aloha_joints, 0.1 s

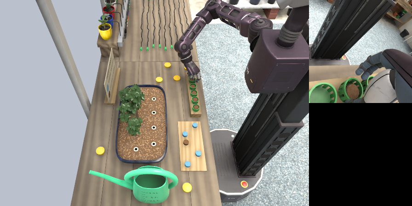R joints 74 66 -109 107 113 -66 -107, 309 -234 69, 0 -1 -100, -71 71 -1, 43, tips 13 12 104, 20 67 105, 6 67 105, -8 33 52, -18 32 47. Torso joints 722. Base. Camera 533 683 1060, 0 -60 -80, -100 1 -1
[1.296, 1.155, -1.895, 1.863, 1.975, -1.159, -1.871, 0.53, 0.013, 0.012, 0.104, 0.020, 0.067, 0.105, 0.006, 0.067, 0.105, -0.008, 0.033, 0.052, -0.018, 0.032, 0.047, 0.722, 0.000, 0.000, 0.000]

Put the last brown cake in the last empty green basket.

[1.296, 1.155, -1.895, 1.863, 1.975, -1.160, -1.871, 0.49, 0.013, 0.012, 0.104, 0.020, 0.065, 0.105, 0.005, 0.066, 0.105, -0.008, 0.033, 0.054, -0.018, 0.032, 0.049, 0.722, 0.000, 0.000, 0.000]
